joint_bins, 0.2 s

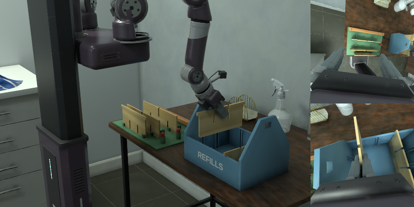R joints 31 29 86 73 156 47 -6, 370 -299 183, 63 -4 -78, -6 -100 0, 10. L joints 38 3 31 115 40 38 104, 351 305 448, 25 -31 -92, -13 -95 28, 94. Torso joints 918. Base. Camera -675 -1377 701, 54 79 -30, 82 -57 -3

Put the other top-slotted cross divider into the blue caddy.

127 138 128 119 129 129 127 0 128 128 128 128 128 128 128 255 128 128 128 128
